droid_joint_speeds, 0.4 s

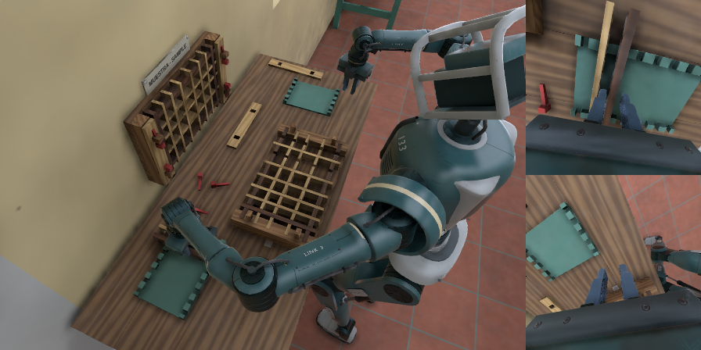R joints 79 70 -79 109 -93 92 -50, 420 -340 172, 0 0 -100, -100 1 0, 22. L joints 78 64 -95 75 -92 74 26, 488 458 67, 0 0 -100, -23 97 0, 24. Torso joints 414. Base. Camera 59 678 1039, 35 -47 -81, -79 -61 1

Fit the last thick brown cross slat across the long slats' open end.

[0.00, 0.01, 0.00, 0.01, 0.00, 0.00, 0.00, 0.80, -0.13, 0.00, -0.03, 0.01, -0.03, -0.15, 0.02, 0.78, 0.000, 0.000, 0.000, 0.000]
